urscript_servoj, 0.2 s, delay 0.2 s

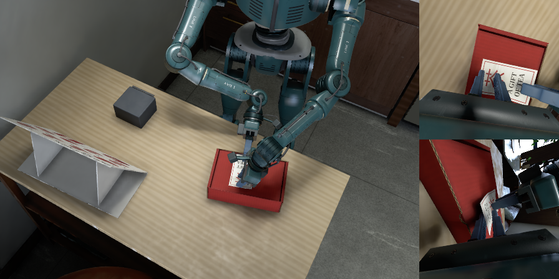R joints 65 13 -108 95 -2 -80 16, 523 5 99, 89 3 -45, 45 3 89, 14. L joints 68 3 -69 39 76 -73 -57, 601 7 90, 2 -33 -94, -100 -4 -1, 22. Torso joints 460. Base. Camera 1303 65 1314, -56 -13 -82, -25 97 1
servoj([1.1365, 0.2297, -1.8822, 1.6626, -0.0427, -1.4046, 0.2826]) # right
rq_move(223) # right
servoj([1.1806, 0.0451, -1.2005, 0.6800, 1.3339, -1.2783, -0.9980]) # left
rq_move(204) # left
set_torso([0.460])
set_base([0.000, 0.000, 0.0000])

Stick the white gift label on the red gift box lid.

servoj([1.1318, 0.2373, -1.8837, 1.6976, -0.0477, -1.4339, 0.2825]) # right
rq_move(222) # right
servoj([1.1761, 0.0324, -1.2016, 0.6487, 1.3350, -1.2718, -1.0153]) # left
rq_move(202) # left
